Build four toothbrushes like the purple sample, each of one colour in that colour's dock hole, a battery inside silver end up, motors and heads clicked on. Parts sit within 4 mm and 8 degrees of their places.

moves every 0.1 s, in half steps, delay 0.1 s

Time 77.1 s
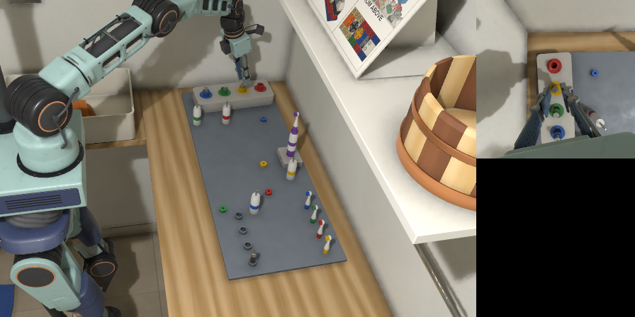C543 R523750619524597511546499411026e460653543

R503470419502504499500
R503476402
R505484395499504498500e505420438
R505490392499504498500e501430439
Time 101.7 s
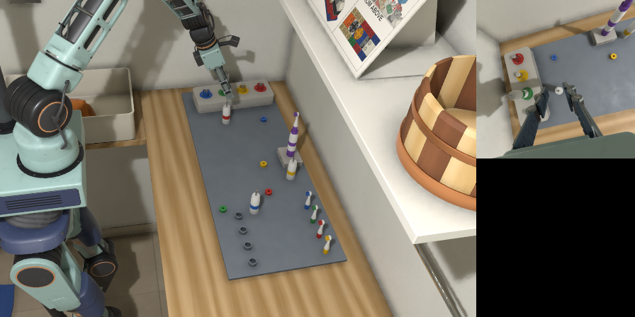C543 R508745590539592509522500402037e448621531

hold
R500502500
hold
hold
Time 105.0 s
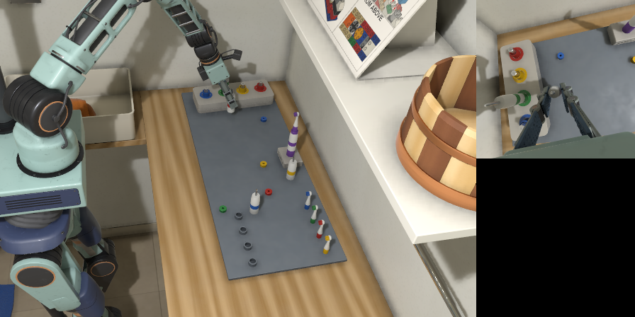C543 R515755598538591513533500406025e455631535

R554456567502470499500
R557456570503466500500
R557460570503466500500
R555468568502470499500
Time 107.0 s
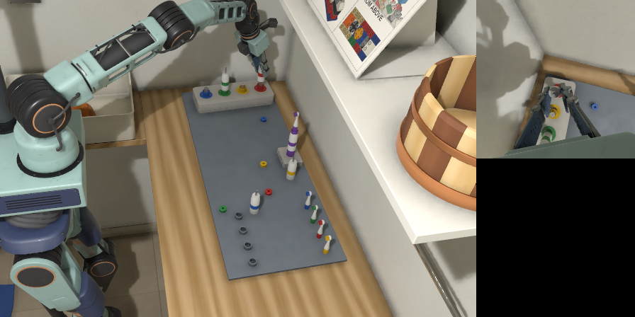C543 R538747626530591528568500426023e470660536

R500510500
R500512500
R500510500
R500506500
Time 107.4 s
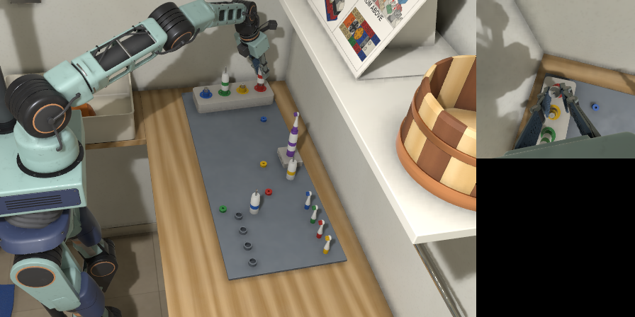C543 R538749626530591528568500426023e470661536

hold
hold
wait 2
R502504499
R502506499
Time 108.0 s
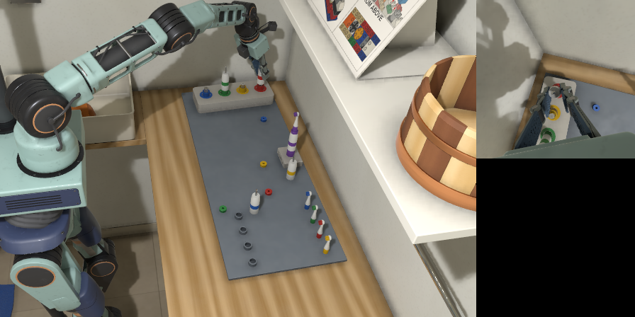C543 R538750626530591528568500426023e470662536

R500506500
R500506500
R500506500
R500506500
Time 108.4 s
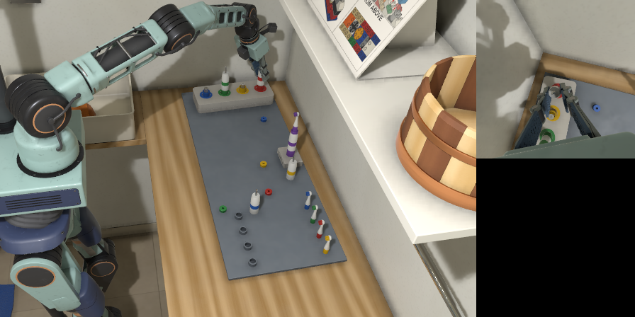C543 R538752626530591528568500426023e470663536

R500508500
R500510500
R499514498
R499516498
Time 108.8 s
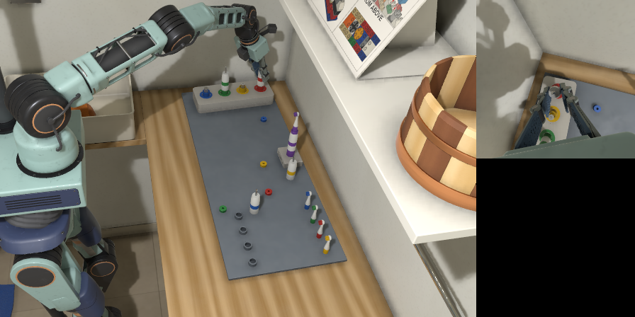C543 R538752626531591528568500426023e470663536

R499520498
R499522498
R499524498
R499528498497500502500
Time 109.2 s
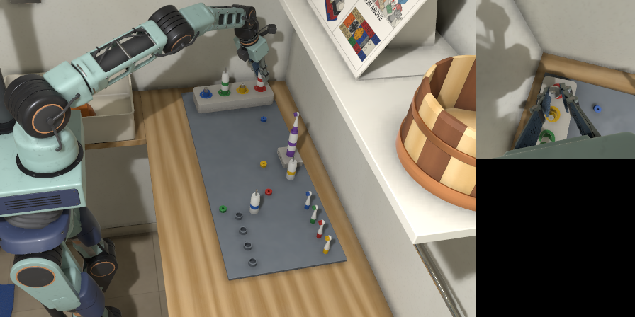C543 R538752626531591528568500426023e470663537

R499532498
R498534497
R498538497
R496542495
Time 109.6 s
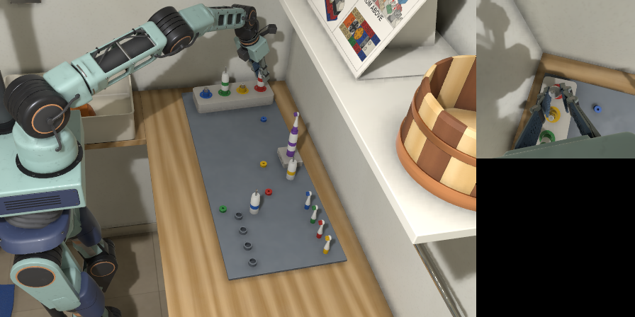C543 R538752626531591529568500426023e470664537

R496544495
R496546495
hold
hold
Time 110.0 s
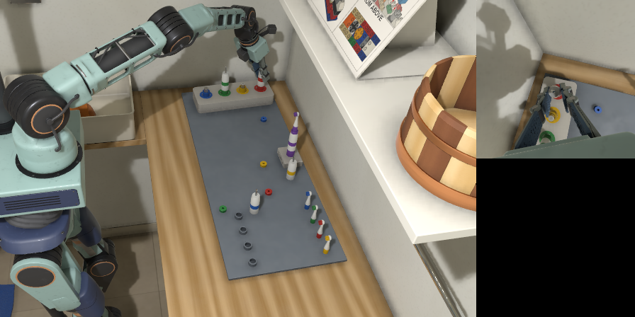C543 R538752626531590529568500426023e470664537

R498524497
R499504498495500504514
R499502498
R499500498
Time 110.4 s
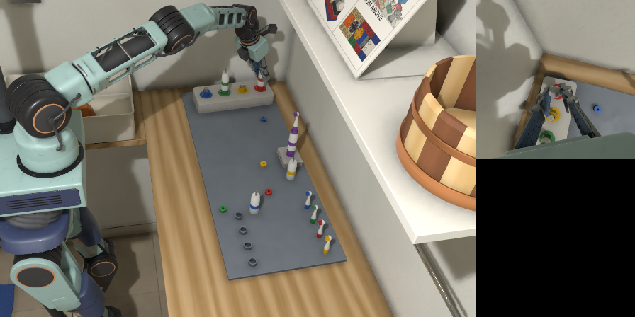C543 R538753626530591527568500426031e470664537

hold
R500498500
R500492500
R500478500
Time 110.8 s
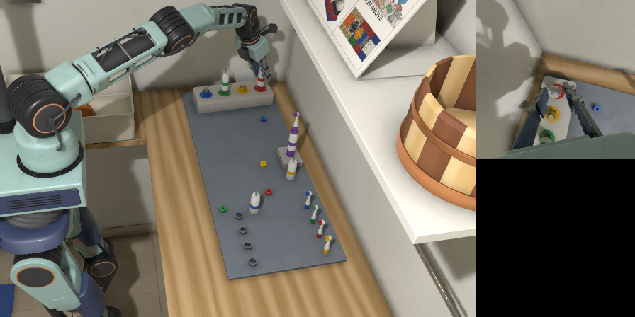C543 R538752626530591527568500426037e470664537

R500454500
R500436500e504472492
R500426500
R500424497
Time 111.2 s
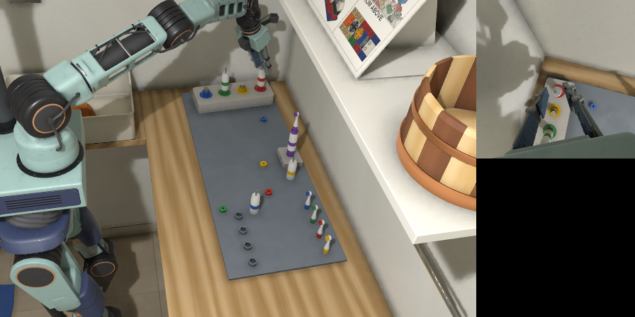C543 R538741626530591527567500426037e470659536

R498436484498500501500
R497452464498504504500
R500466434496506505500
R497476411496506505500
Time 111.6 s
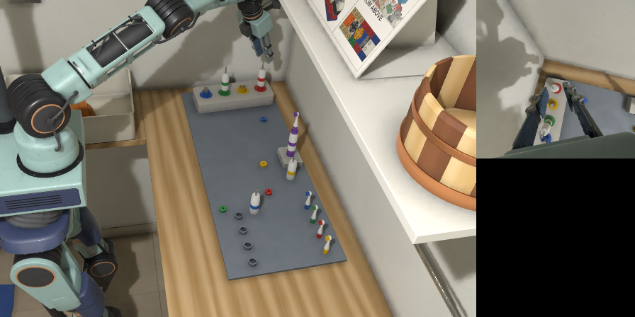C543 R538729621529592526566500425037e470649531

R495484395496510508500
R493492389495512509500
R494500391495512509500
R494504388494512512500
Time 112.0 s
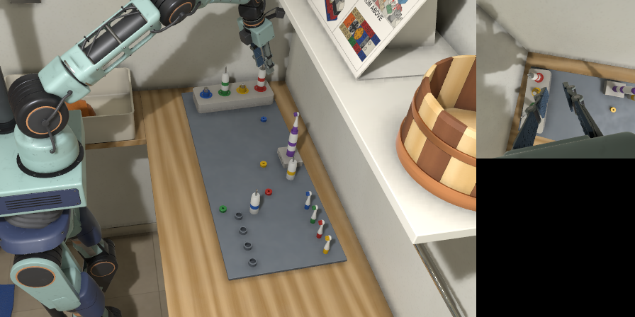C543 R536726595526594521559501420037e471629513

R494506388494512512500e507464434
R494508388494512512500
R494510391493514513500
R494512391491514512500
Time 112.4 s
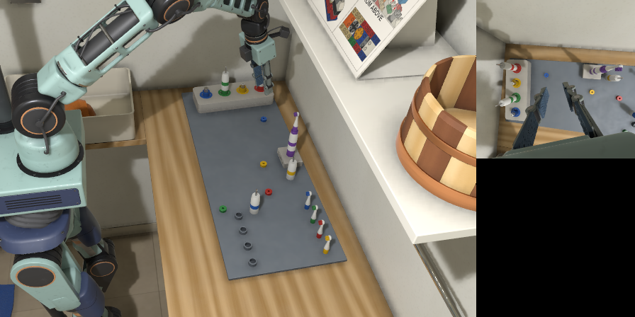C543 R535727570520597515551503414037e471621499

R494512391491514512500
R494514388493514513500
R494514388494514512500
R496516390493514511500
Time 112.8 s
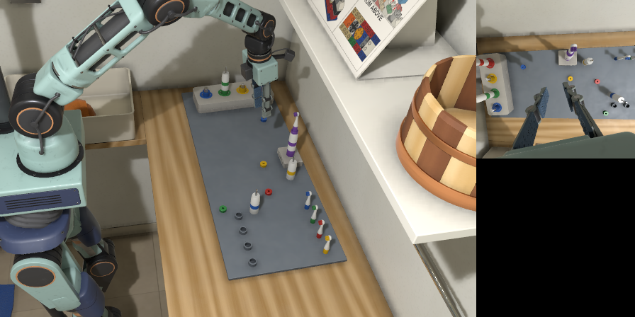C543 R533730546513599509541503409037e470616488

R494516391493514511500e499494450
R494518391493514511500
R494520388493514511500
R495520392493512511500
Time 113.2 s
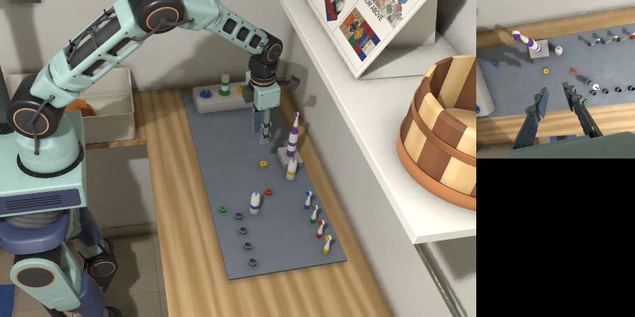C543 R532734525507600504533501405037e469615479

R494526394495510509500
R495530398496508508500
R496534410496508505500
R497536431496506505500
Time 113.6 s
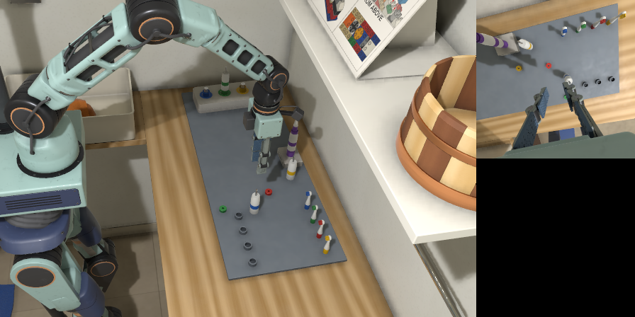C543 R530740502500600500525500403037e469615470

R498534458498504504500
R500530480498502501500
R499518493
Re505504496
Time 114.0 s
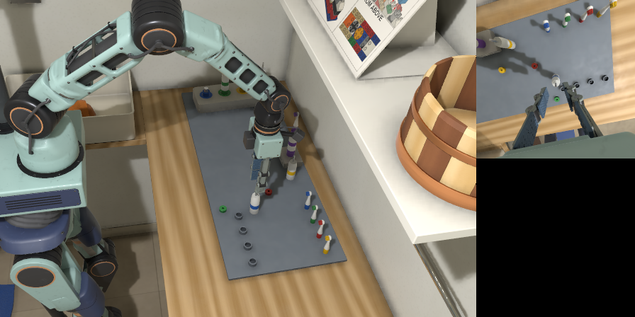C543 R530746493498600499523500403037e471618466

hold
hold
hold
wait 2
R500508500
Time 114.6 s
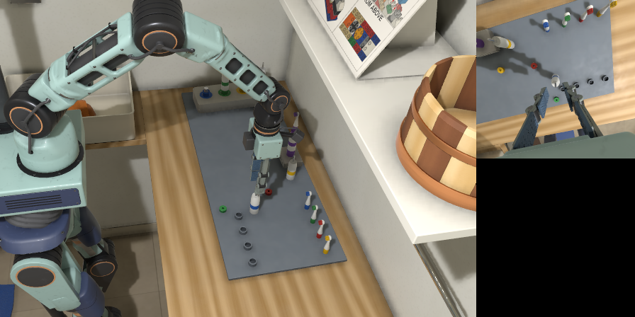C543 R530747493498600499523499403037e472619466

R500518500502502496500
R500534500
R500546500500500497500
R500558500
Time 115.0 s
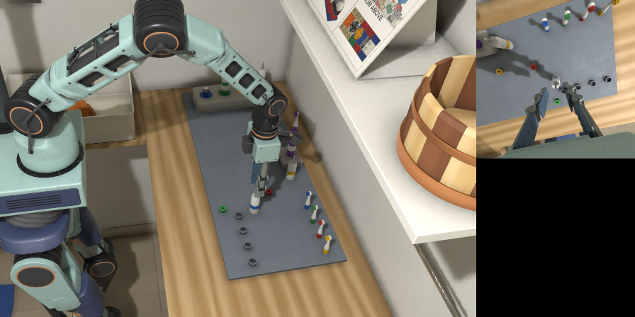C543 R530752493500600500522500402037e474621466

R498562501
R500550500
R500536500
R500520500
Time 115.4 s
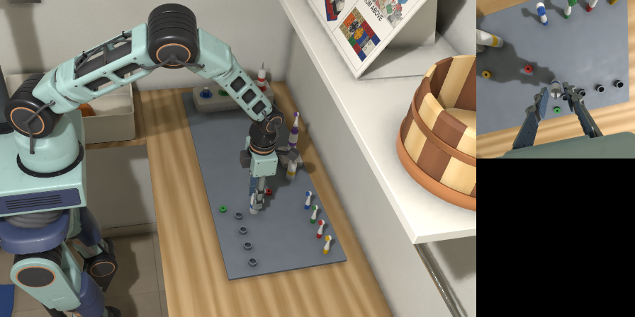C543 R530764494500600500522500403037e479628468

R500508500
hold
R500500500500500500472
hold
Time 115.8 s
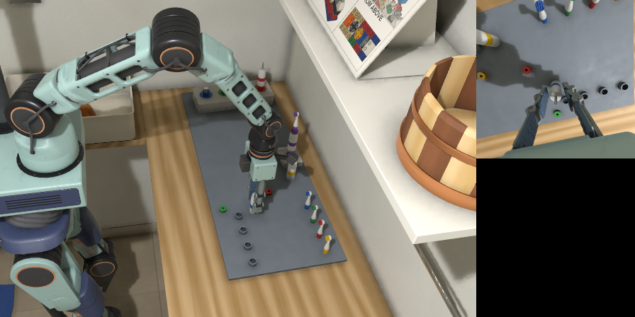C543 R530766494501600500522500403037e480628468

hold
hold
hold
hold
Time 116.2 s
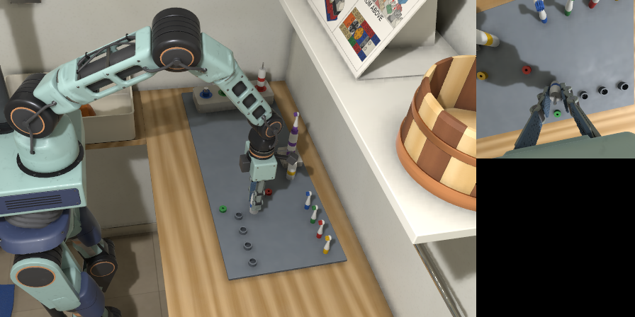C543 R529766494500600500522500403023e480628468

hold
hold
R500490500
R500480503
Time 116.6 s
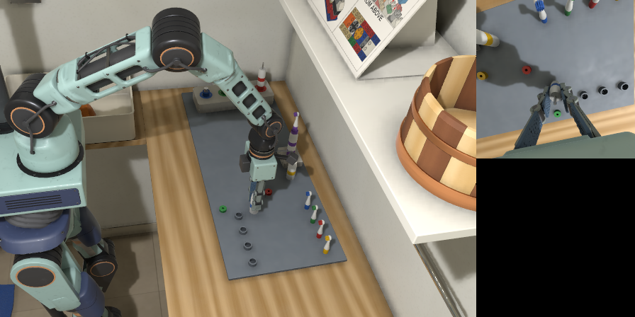C543 R529765494500600500522500403023e479628468

R495468516
R488460534
R480458559
R473462579e483476536
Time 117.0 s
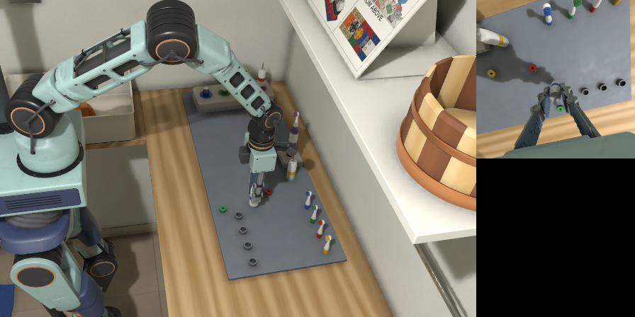C543 R528758499501600500522500402023e476622471

R470466592e486482544
R469470597e485484549
R467474598e486488551
R467476598e488492550
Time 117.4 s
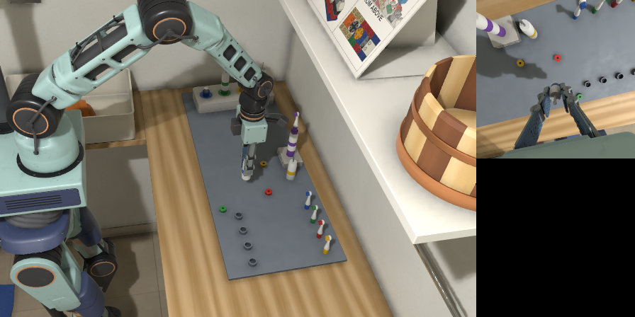C543 R522752516501600500522499403023e473619479

R467476598
R467478598
R467480598
R467480598
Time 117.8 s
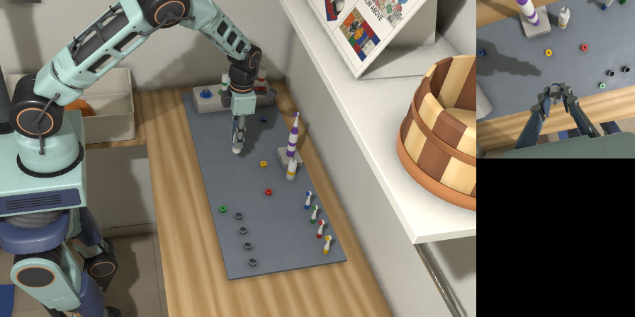C543 R515746541501600500522499403023e470618494

R467480598
R466482600
R466484600
R467486601e493522553
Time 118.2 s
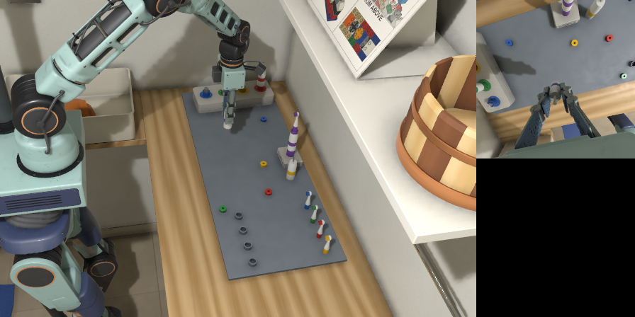C543 R507742563500600500522500403023e467620507

R469486600e495526552
R469488600
R467492601
R466498600
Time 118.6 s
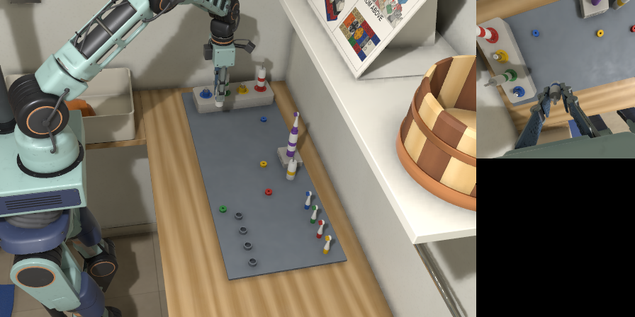C543 R501739582500600500522500403023e466625516

R467502598
R468508596
R474520581
R479530564
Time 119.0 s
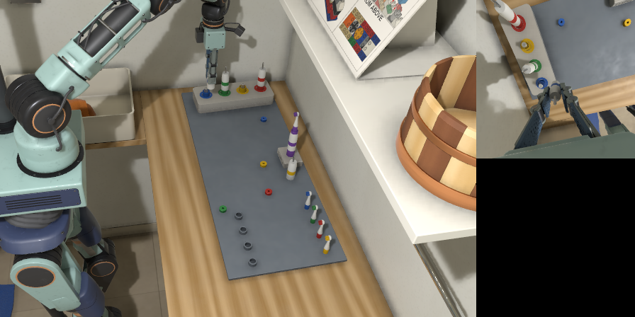C543 R494740606500600500522500403023e461638534

R488530537
R495526516
R499516506
R500510500
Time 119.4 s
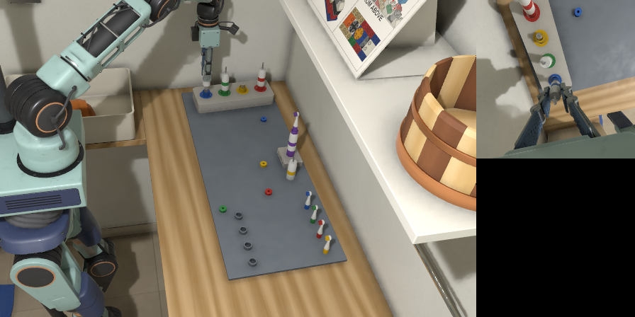C543 R491746613501600500522500403023e460643538

hold
hold
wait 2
R500500500
R500504500
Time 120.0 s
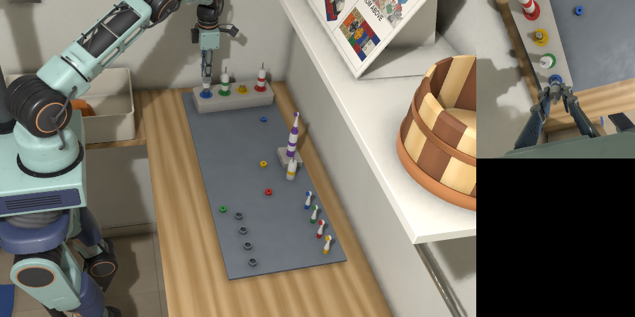C543 R491747613501600500522500403023e460643538

R500506500503500500500
R500508500
R502506499
R500508500
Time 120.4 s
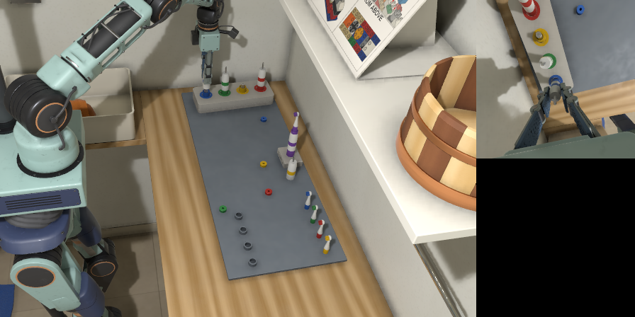C543 R492748613500600502522501403023e461644538

R500510500
R500510500
R500508500
R500508500
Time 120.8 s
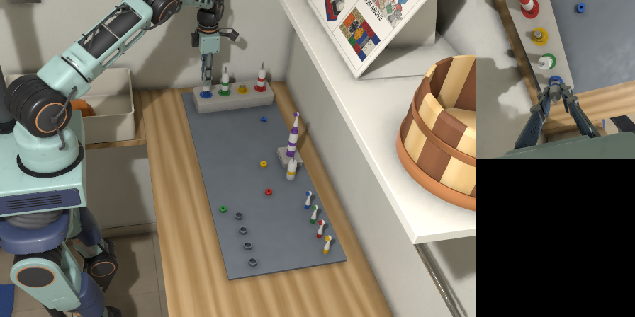C543 R492750613500600501522501403023e461645538

R498508501
R500508500
R500508500
R500508500
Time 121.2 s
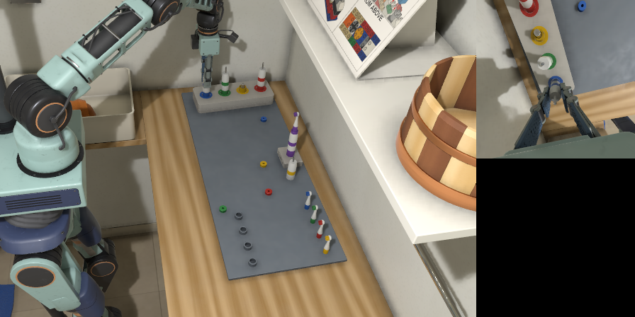C543 R491752613500600502522501403023e461645538

R499510498
R499514498
R499518498
R499520498498500501500
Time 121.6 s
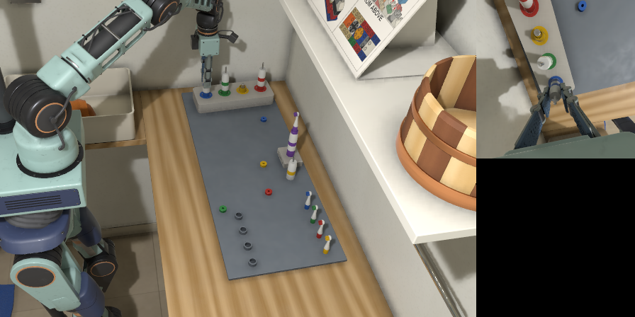C543 R491752613501600502522502403023e461645539

R500524497
R500528497
R500530497
R499532498
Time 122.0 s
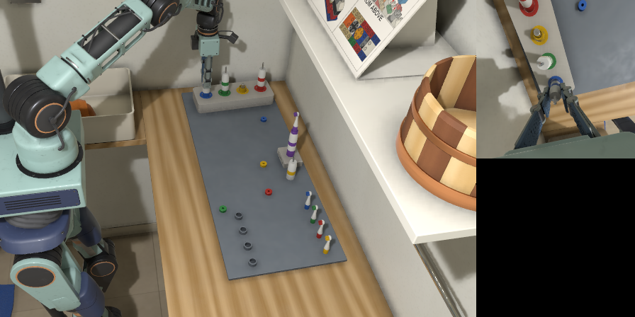C543 R491752613500600502522502403023e461646539

R499536498e508518501
hold
hold
hold
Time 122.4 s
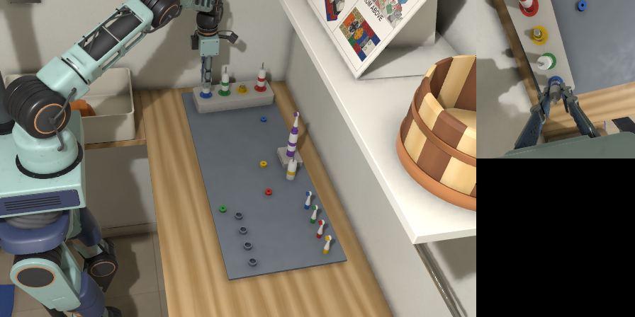C543 R491752613501600502522502403023e462647539

R499518498
R500504500498500501514
R500502500
R500500500
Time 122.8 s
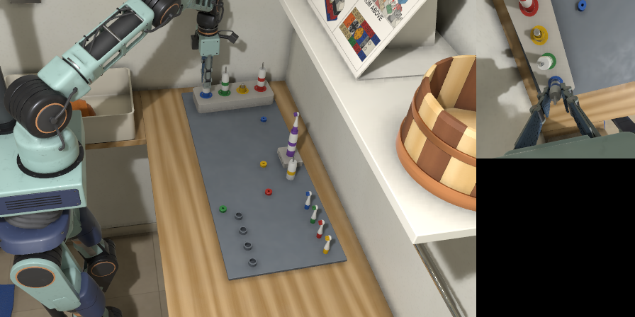C543 R491753613500600501522501402032e462647538

hold
hold
R500490500
R500478500
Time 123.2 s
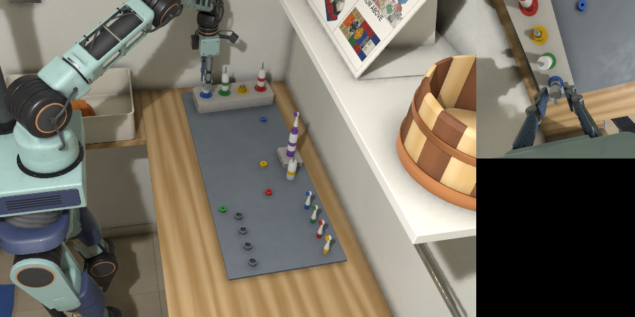C543 R491751613500600501522501402037e462646538

R500458500
R500442500
R500428500
R500424497
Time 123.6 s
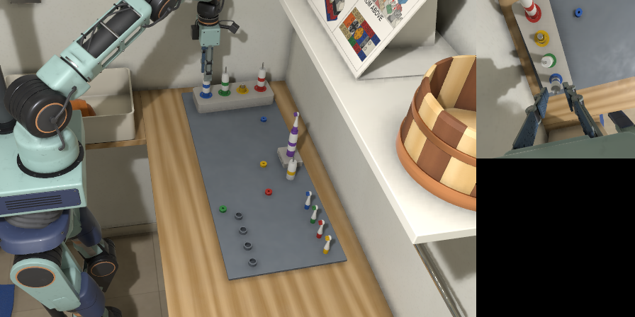C543 R491739613500600501522501402037e460640536

R502434483499504498500
R504452466499506498500
R514464439499508498500
R526474419498512497500
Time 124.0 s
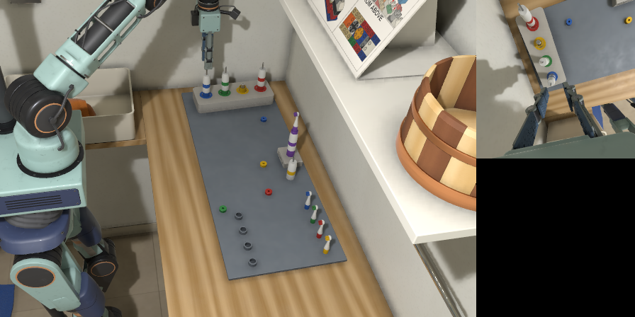C543 R493728606502600501518500402037e459629529

R537484408498514494500e508448438
R545492405498516494500
R552496404498518494500
R555500407498520494500
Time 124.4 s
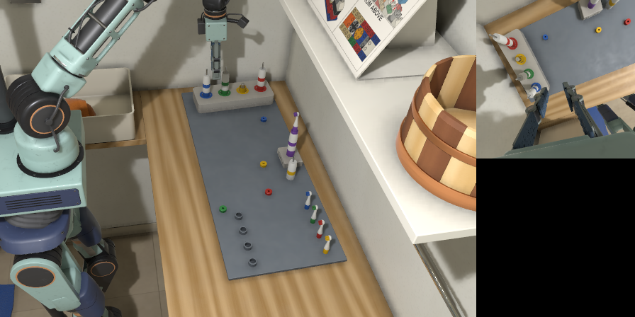C543 R502725585506600500506499400037e459618516

R559502409498520494500
R563504411497522492500
R565506414498522491500
R566508416498520491500
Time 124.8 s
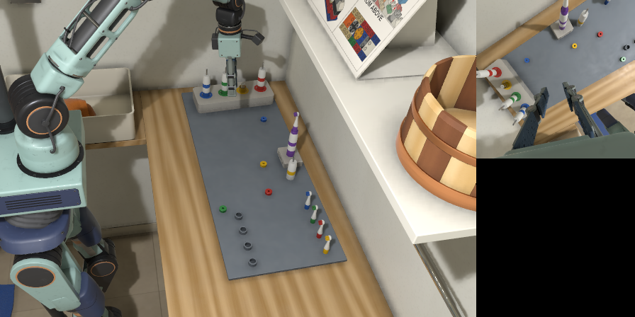C543 R515726566512599497490498401037e460614508

R570508418497522492500
R573510421497522492500
R575512424498520491500
R577514426498520491500e526514478
